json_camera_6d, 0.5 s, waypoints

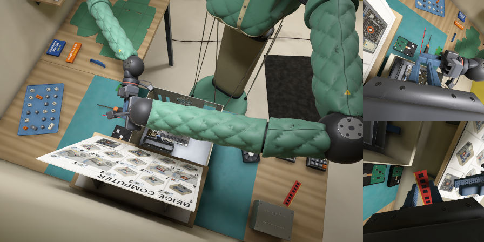R -231 -20 941, -16 99 -2, 44 5 -90, 29. L -202 -24 861, -45 0 89, 14 -99 7, 18. Base. Camera 1138, -1 -36 -93
{"right": {"position": [-0.231, -0.020, 0.941], "rotation": [0.883, 0.148, 0.445, 0.442, 0.054, -0.895], "gripper": 0.029}, "left": {"position": [-0.202, -0.024, 0.861], "rotation": [-0.880, -0.156, -0.448, 0.138, -0.988, 0.073], "gripper": 0.018}, "base": [0.000, 0.000, 0.000]}

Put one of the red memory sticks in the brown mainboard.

{"right": {"position": [-0.214, -0.027, 0.930], "rotation": [0.874, 0.189, 0.448, 0.458, -0.012, -0.889], "gripper": 0.019}, "left": {"position": [-0.209, -0.024, 0.858], "rotation": [-0.873, -0.180, -0.453, 0.154, -0.984, 0.094], "gripper": 0.018}, "base": [0.000, 0.000, 0.000]}
